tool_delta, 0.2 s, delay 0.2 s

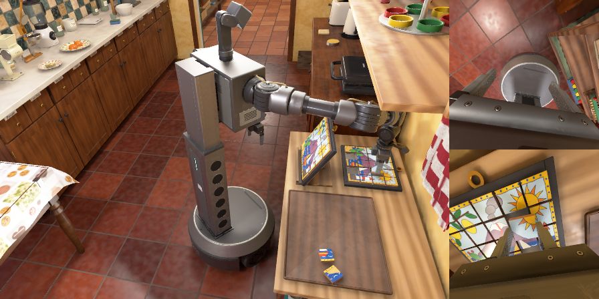R 650 1044 1102, 0 100 -1, -32 -1 -95, 49. L 107 1183 1567, 0 100 0, 55 0 -84, 110. Base. Camera 1826, -5 63 78, 100 7 0

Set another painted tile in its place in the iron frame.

R504492511500500488490 L499500500 B500500500
